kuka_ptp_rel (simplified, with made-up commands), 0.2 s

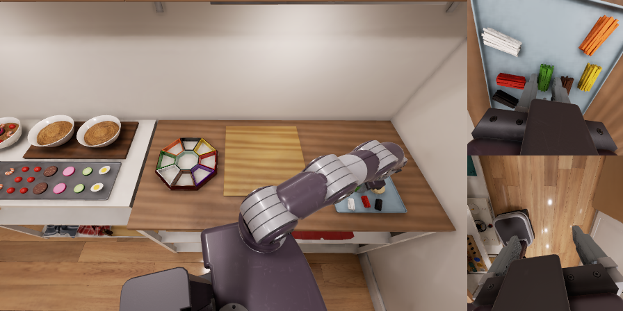R joints 39 27 11 98 0 44 -39, 381 -445 252, 0 0 -100, 0 -100 0, 94. L joints 14 77 12 42 0 48 153, 588 322 31, 1 0 -100, 22 98 0, 28. Torso joints 761. Base. Head 78 56. Camera -42 69 845, 11 55 -83, 98 -21 0

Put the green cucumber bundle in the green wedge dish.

L: PTP_REL {A1 -0.04, A2 1.74, A3 -0.74, A4 -1.35, A5 -0.05, A6 0.58, A7 0.06}
L: GRIP(25.2)
